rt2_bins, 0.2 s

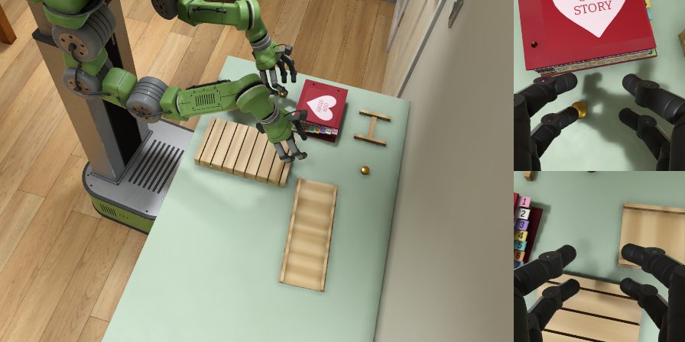R 621 -113 118, 53 18 -83, 32 -95 0, 40, tips 19 -28 146, 18 28 147, -18 28 146, -18 -28 147. L 502 111 80, 55 -6 -83, -10 -99 0, 40, tips 18 28 147, 18 -28 147, -18 -28 147, -18 28 147. Base. Camera 743 -872 1219, -15 50 -85, 92 38 6

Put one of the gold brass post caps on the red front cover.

0 128 128 128 128 128 128 173 128 128 128 128 128 128 128 128 128 128 128 128 128 128 128 128 128 128 174 128 128 128 128 128 128 128 128 128 128 128 128 131 131 144
